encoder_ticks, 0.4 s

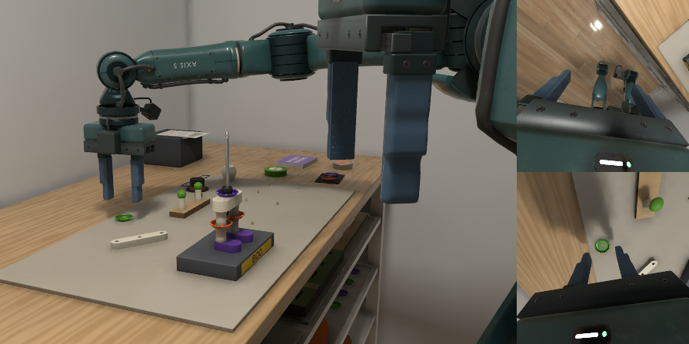R joints 82 46 -86 57 -93 85 -56, 576 -403 904, 0 1 -100, -91 41 0, 44. L joints 104 51 -80 123 -71 102 -105, 348 182 1084, 0 0 -100, 0 -100 0, 110. Torso joints 392. Base. Camera 471 535 1165, -13 -96 -24, -99 14 0
2985,2573,1065,2692,988,3017,1415,44,3233,2629,1138,3446,1243,3213,850,110,392,0,0,2048

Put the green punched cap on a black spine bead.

2977,2571,1064,2688,986,3007,1413,44,3233,2629,1138,3446,1243,3214,850,110,392,0,0,2048
